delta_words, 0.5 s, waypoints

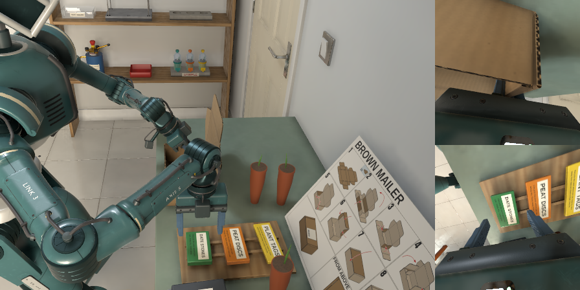R -8 673 654, 0 100 0, 99 0 11, 80. L -37 732 1043, 62 78 7, -13 1 99, 9. Base. Camera 1609, 3 55 83, 100 -5 0

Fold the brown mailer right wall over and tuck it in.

R left 2 down 25 away 1 L right 0 close 9 B500500500
